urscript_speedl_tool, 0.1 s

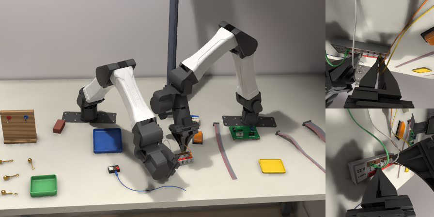R 72 1128 1400, 60 66 45, 54 -75 38, 0. L 119 1117 1441, 23 87 -44, 92 -4 40, 5. Camera 1160, 3 55 83, 100 -5 0

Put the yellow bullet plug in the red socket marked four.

speedl(in_tool([0.000, -0.001, -0.001, 0.00, 0.00, 0.00]), a=5) # right
rq_move(255) # right
speedl(in_tool([-0.106, -0.078, -0.104, 0.86, -0.31, 0.13]), a=5) # left
rq_move(255) # left
